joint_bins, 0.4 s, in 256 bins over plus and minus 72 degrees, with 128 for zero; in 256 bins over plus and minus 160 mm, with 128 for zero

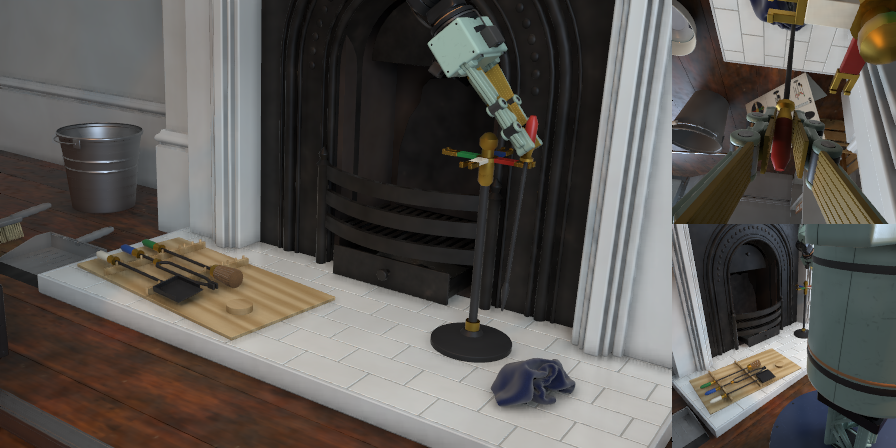R joints 43 84 48 120 -34 -84, 769 -924 512, -2 -64 -77, 100 -3 0, 20. Torso joints 9. Base. Camera -617 -1477 794, 78 54 -30, 58 -82 3

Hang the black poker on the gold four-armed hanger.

125 139 100 149 117 105 15 128 128 128 128
